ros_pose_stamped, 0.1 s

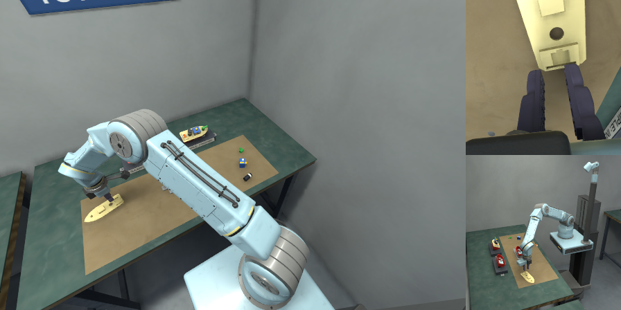R 564 366 62, 0 0 -100, 97 25 0, 18. Base. Camera 8 145 714, 58 -34 -74, -50 -86 0
pose: {position: {x: 0.5642, y: 0.3661, z: 0.0619}, orientation: {x: 0.613, y: 0.790, z: 0.001, w: 0.001}}
gripper: {position: 0.0184}
base: {forward: 0.0000, left: 0.0000, turn_left: 0.000}

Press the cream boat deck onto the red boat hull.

pose: {position: {x: 0.5610, y: 0.3784, z: 0.0559}, orientation: {x: 0.613, y: 0.790, z: 0.001, w: 0.000}}
gripper: {position: 0.0355}
base: {forward: 0.0000, left: 0.0002, turn_left: 0.000}
